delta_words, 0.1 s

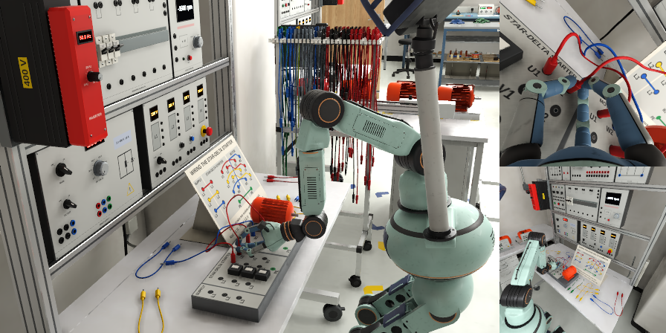R -54 807 1409, -91 37 19, 13 -16 98, 4, tips 0 -19 145, 6 1 147, -3 3 146. Base. Camera 881, -1 36 93, 100 3 0

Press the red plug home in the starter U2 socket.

R right 1 down 1 tipaway 0 open 34t500528484i462481462m535479463
